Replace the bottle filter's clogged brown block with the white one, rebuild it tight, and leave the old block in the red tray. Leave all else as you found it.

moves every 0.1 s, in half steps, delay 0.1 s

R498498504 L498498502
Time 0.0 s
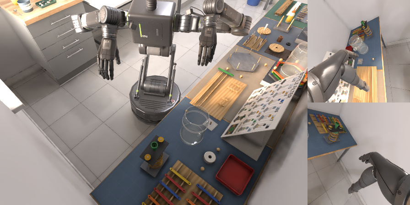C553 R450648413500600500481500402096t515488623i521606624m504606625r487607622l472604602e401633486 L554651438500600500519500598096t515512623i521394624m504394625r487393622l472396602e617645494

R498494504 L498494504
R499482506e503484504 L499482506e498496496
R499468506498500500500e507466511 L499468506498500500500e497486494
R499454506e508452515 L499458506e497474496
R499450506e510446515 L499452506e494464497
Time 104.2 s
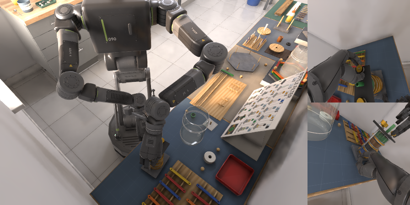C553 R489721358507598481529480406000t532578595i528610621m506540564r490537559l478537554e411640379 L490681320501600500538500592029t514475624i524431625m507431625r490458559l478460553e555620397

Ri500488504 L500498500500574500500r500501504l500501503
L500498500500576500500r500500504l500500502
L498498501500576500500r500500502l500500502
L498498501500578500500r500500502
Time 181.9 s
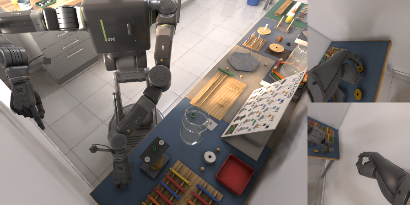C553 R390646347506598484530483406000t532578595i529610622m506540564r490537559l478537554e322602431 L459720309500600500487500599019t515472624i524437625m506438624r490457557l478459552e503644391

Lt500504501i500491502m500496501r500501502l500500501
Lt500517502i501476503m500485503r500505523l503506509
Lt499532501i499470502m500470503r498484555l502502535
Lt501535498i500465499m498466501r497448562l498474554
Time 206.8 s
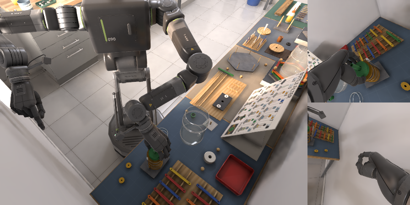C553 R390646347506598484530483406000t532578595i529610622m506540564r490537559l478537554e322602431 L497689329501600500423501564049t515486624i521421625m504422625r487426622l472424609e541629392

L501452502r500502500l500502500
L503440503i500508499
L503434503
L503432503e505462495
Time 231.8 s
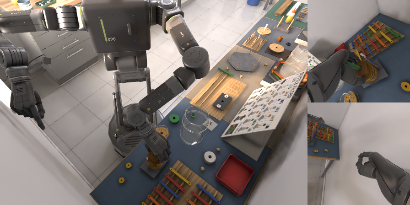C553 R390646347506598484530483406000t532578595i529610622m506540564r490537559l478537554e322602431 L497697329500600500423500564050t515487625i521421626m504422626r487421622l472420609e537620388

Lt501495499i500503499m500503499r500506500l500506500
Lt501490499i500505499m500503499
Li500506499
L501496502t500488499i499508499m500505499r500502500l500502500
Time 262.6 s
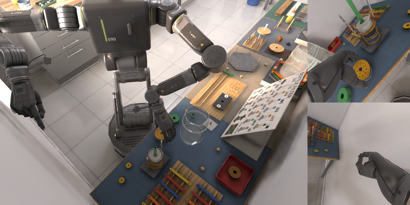C553 R390646347506598484530483406000t532578595i529610622m506540564r490537559l478537554e322602431 L505715365500600500449500586086t514504625i521403626m504403625r487402621l472402606e559626401

L502500501500502500500t501495500i500505500m500506500r500506500l500503502
Lt501489500i500510500m500511500r500511500l501508503
Lt500489500i500511500m500511500r500511500l501510503
L501498502499498502500t500497500i500501500m500501500r500505500l500504502
L501498502499500502500t500495500i500501500m499500500r500504500l499502500
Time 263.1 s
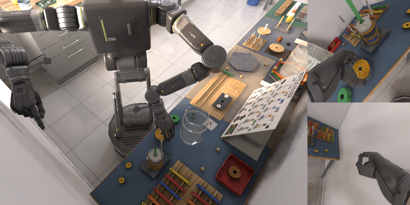C553 R390646347506598484530483406000t532578595i529610622m506540564r490537559l478537554e322602431 L505715365500600500449500586068t515495625i521411626m504412625r487413621l473414610e559626401

Lt500494500i500502500m500501500l499500499
Lr500503500
L502498501500498500500i500504500r500502500l500501500
L502498501500500500500m500503500l500501500
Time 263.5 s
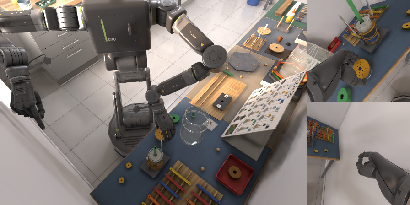C553 R390646347506598484530483406000t532578595i529610622m506540564r490537559l478537554e322602431 L505715365500600500449500586067t515493625i521411626m504412625r487416622l472414609e559626401

Lt500495500r500501500
Ll500501500
L501496502500498500500
L501486502
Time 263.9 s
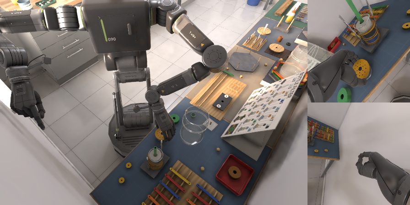C553 R390646347506598484530483406000t532578595i529610622m506540564r490537559l478537554e322602431 L505715365500600500449500586067t515494624i521411625m504412626r487417622l472415609e559626401

L500470500500500500500
L501448498
L501430498500500500500e510458501
L500410492500498500500e510446501
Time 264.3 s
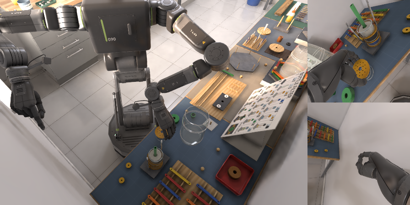C553 R390646347506598484530483406000t532578595i529610622m506540564r490537559l478537554e322602431 L505706364500600500449500586067t515494624i521411625m504412626r487417622l472415609e561621401

L498396485500496500500e508440500
L497386481500494500500e504432499
L496388478500492500500
L493394465500490500500
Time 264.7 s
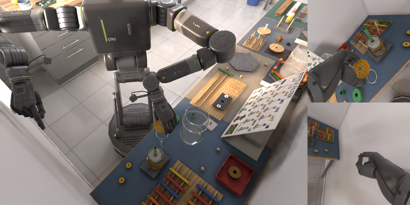C553 R390646347506599484530483406000t532578595i529610622m506540564r490537559l478537554e322602431 L504685361500600500445500584067t515494624i521411625m504412626r487417622l472415609e562609401

L489408447500486500500
L484440423500480500500e458468472
L479466401500472500500
L478490392500470500500
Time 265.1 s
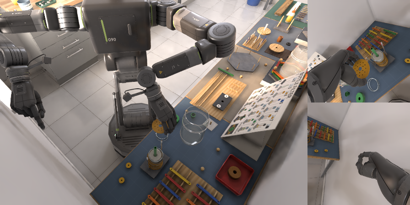C553 R390646347505598484530483406000t532578595i529610622m506540564r490537559l478537554e322602431 L501671346500600500435500576067t515494624i521411625m504412626r487417622l472415609e554602396

L478502399500472500500
L484506421498478499500
L491506448498486499500
L500504477498492499500
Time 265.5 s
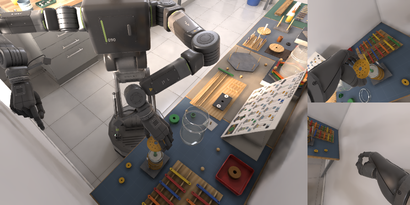C553 R390646347506599484530483406000t532578595i529610622m506540564r490537559l478537554e322602431 L497672329500600501424500564067t515494624i521411625m504412626r487417622l472415609e542606390

L502500494
Le496494499
hold
hold
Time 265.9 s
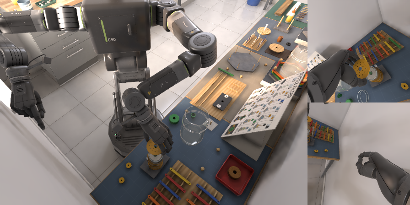C553 R390646347506598484530483406000t532578595i529610622m506540564r490537559l478537554e322602431 L497672328500600500423500563067t515494624i521411625m504412626r487417622l472415609e541605389

hold
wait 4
L503496503
hold
hold
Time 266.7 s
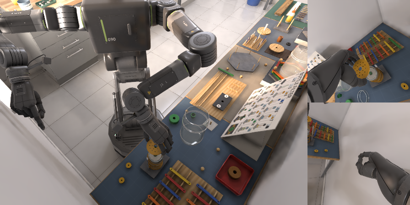C553 R390646347506598484530483406000t532578595i529610622m506540564r490537559l478537554e322602431 L497672329500600500423500563067t515494624i521411625m504412626r487417622l472415609e541605389

hold
L499506504
L496514505
L496518505
L499514504
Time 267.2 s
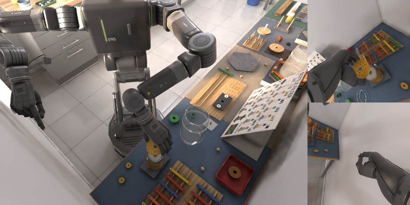C553 R390646347506598484530483406000t532578595i529610622m506540564r490537559l478537554e322602431 L496674329500600500423500563067t515494624i521411625m504412626r487417622l472415609e540606389

L501508504
hold
L501498502t501495500
hold
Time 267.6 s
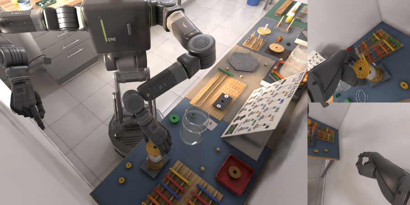C553 R390646347506598484530483406000t532578595i529610622m506540564r490537559l478537554e322602431 L496676329500600500423500563067t515494624i521411625m504412626r487417622l472415609e540607389

hold
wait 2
L499498502
hold
L499504502
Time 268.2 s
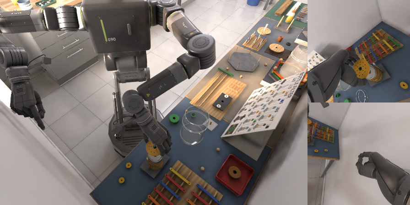C553 R390646347506598484530483406000t532578595i529610622m506540564r490537559l478537554e322602431 L496676329500600500423500563067t516494624i521411625m504412626r487417622l472415609e540607389

L501510502
L501516502
L501524502
L501540502t500494500i500505500m500502500r500502500l500501500
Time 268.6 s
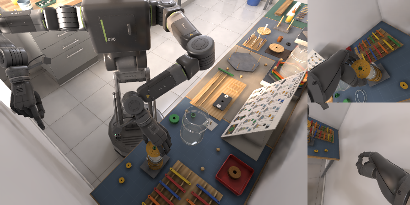C553 R390646347506598484530483406000t532578595i529610622m506540564r490537559l478537554e322602431 L496679329500600500423500563065t516493624i521411625m504414625r487417622l472415609e539609389

L501552502
L502556501t499495500i500504500r500497500l500499500e488526497
L502552501t499503500i500499500m500499500l500496500
L501540502t499504500
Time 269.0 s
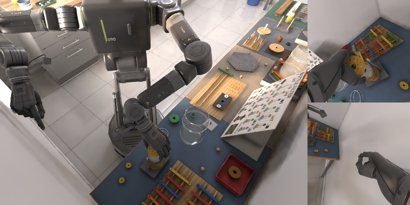C553 R390646347506598484530483406000t532578595i529610622m506540564r490537559l478537554e322602431 L496690329500600500423500563057t515488624i521416625m504415626r487416622l472414609e537615388

L503522505t500505500
hold
L502498501
hold
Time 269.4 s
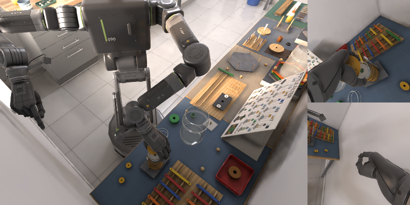C553 R390646347506598484530483406000t532578595i529610622m506540564r490537559l478537554e322602431 L496692329500600500423501563064t515493624i521414625m504414625r487414622l472412609e537616388

Lt499499500
hold
Lt499498500
hold
L501496502t500498500
L501492502t500498500
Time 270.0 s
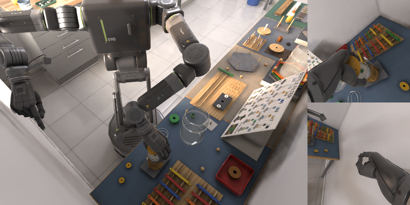C553 R390646347506598484530483406000t532578595i529610622m506540564r490537559l478537554e322602431 L496692329500600500423500563063t515493624i521414625m504414625r487414622l472412609e537616388

L501490502t500498500
L501488502t500498500
L501488502t500499500
L501488502t500501500
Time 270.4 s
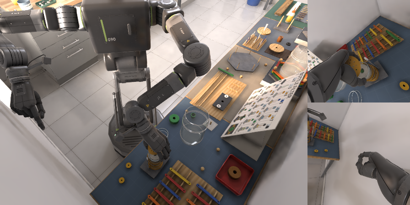C553 R390646347506598484530483406000t532578595i529610622m506540564r490537559l478537554e322602431 L496690329500600500423500563061t515491624i521414625m504414625r487414622l472412609e537615388

L504490501t500501500
L504490501
hold
hold
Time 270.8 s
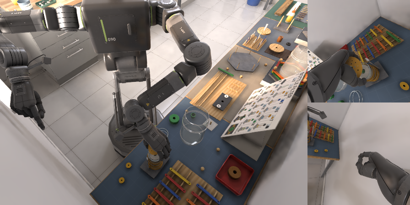C553 R390646347506598484530483406000t532578595i529610622m506540564r490537559l478537554e322602431 L496689329500600500423500563062t515492624i521414625m504414625r487414622l472412609e538614388

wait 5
Lt500504500i500496500m500496500r500496500l500497499
Lt500510500i500491500m500491500r500490500l500492497
L503492505i500491500m500491500l500492497
L502484509
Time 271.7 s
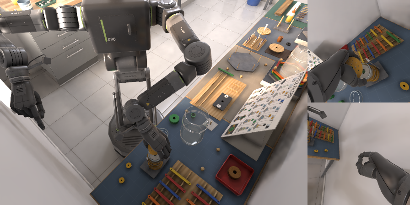C553 R390646347506598484530483406000t532578595i529610622m506540564r490537559l478537554e322602431 L496689329500600500423500563074t515497624i521408626m504409626r487408622l472407608e538614388

L503476511
L503472511
L504466507l500501500
L503460503
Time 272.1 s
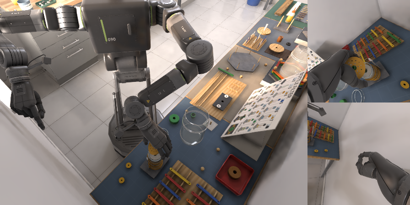C553 R390646347506598484530483406000t532578595i529610622m506540564r490537559l478537554e322602431 L496684330500600500423500563081t515502624i521405626m504405626r487405622l472404606e540612389

L504456501l500499500e502470501
L504456501e500470500
L507460498e502478501
L512468493
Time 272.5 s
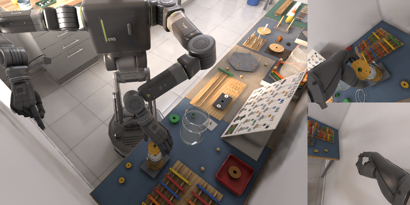C553 R390646347506598484530483406000t532578595i529610622m506540564r490537559l478537554e322602431 L497676330500600500423500563082t515502624i521405626m504405626r487405622l472403606e541606389

L520482487
L524492482
L526500480
L526500480
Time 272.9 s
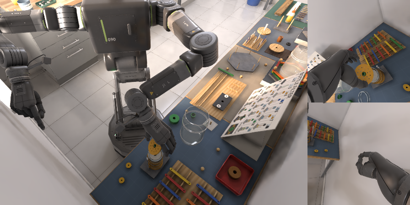C553 R390646347506598484530483406000t532578595i529610622m506540564r490537559l478537554e322602431 L500673327500600500423500563082t515502624i521405626m504405626r487405622l472403606e542606390

L526500482
L521500485
L512500493
L506500500
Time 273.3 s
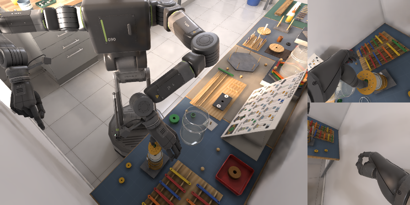C553 R390646347506598484530483406000t532578595i529610622m506540564r490537559l478537554e322602431 L504673323500600500423500563082t515502624i521405626m504405626r487405622l472403606e543606390

hold
hold
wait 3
L508496502
L512496503
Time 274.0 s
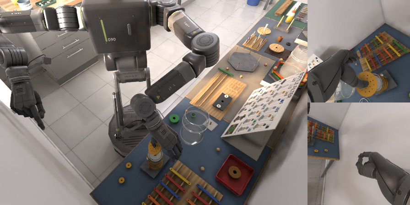C553 R390646347506598484530483406000t532578595i529610622m506540564r490537559l478537554e322602431 L505673323500600500423500563082t515502624i521405626m504405626r487405622l472403606e544606390

L514496502
L512496503
L512496503
L512498503
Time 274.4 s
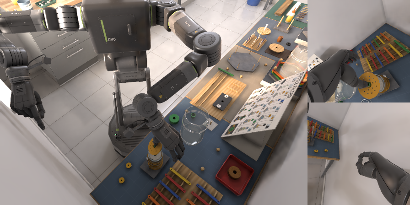C553 R390646347506598484530483406000t532578595i529610622m506540564r490537559l478537554e322602431 L507673323500600500423500563082t515502624i521405626m504405626r487405622l472403606e545606391

L510498503
L509498505
L509498505
L509498505
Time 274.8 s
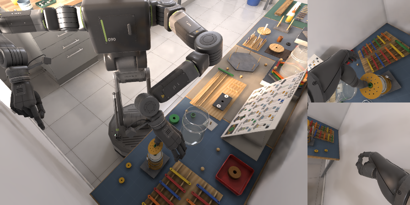C553 R390646347506598484530483406000t532578595i529610622m506540564r490537559l478537554e322602431 L509673324500600500423500563082t515502624i521405626m504405626r487405622l472403606e547606392

L509498505
L510498503
L510498503
L510500503
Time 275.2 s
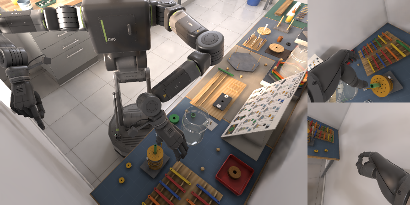C553 R390646347506598484530483406000t532578595i529610622m506540564r490537559l478537554e322602431 L510673324500600500423500563082t515502624i521405626m504405626r487405622l472403606e548606392

L509500505
L509500505
L507498504
L508498502
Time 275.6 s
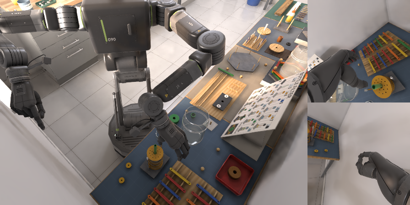C553 R390646347506598484530483406000t532578595i529610622m506540564r490537559l478537554e322602431 L512673324500600500423500563082t515502624i521405626m504405626r487405622l472403606e549606393

L510498503
L510500503
hold
hold
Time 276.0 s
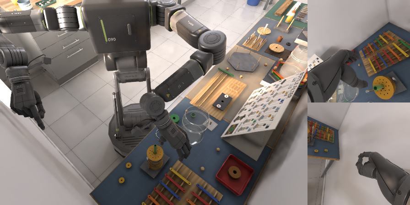C553 R390646347506598484530483406000t532578595i529610622m506540564r490537559l478537554e322602431 L513674324500600500423500563082t515502624i521405626m504405626r487405622l472403606e550607393

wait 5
Lt500494500i500505500m500505500r500506500l500505502
Lt500488500i500511500m500511500r500511500l500510503
L495498505t500488500i500511500m500512500r500512500l500510503e497494497
L487498509t500488500i500511500m500512500r500512500l500510501e495494496
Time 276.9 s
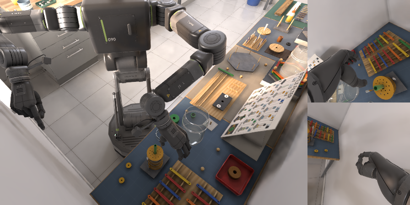C553 R390646347506598484530483406000t532578595i529610622m506540564r490537559l478537554e322602431 L513674324500600500423500563063t515492624i521414626m504414626r487414622l472412609e550606393

L482496512t500489500i500511500m500512500r500512500l500511500e489494495
L480496511t500489500i500512500m500512500r500512500l500511500
L480496511t500491500i500512500m500513500r500512500l500511500
L480498511t500491500i500506500m500506500r500505500l500505500
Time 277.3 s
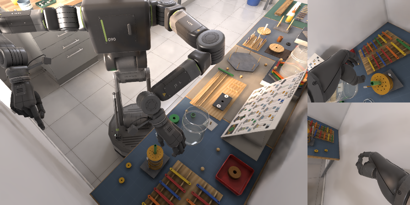C553 R390646347506598484530483406000t532578595i529610622m506540564r490537559l478537554e322602431 L508673326500600500423501564036t515480624i521428626m504429626r487429622l472425609e548606392

L481498509500498500500t500498500i500506500m500505500r500504500l500505500
L481498509t500497500r500502500l500504500
L480498511t500499500i500502500
L480498511t501494499i500503499m500502499
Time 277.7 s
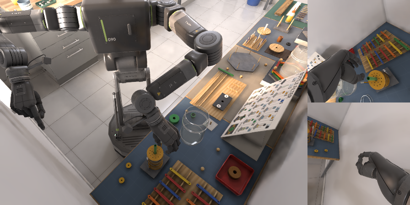C553 R390646347506598484530483406000t532578595i529610622m506540564r490537559l478537554e322602431 L504673328501600500422501563027t515475624i521433626m504434626r487433622l472431609e545606391

L480498511t500499500i500501500m500500499
L480498511t500498500
L482498512i500499500m500499500
L483498510499498502500
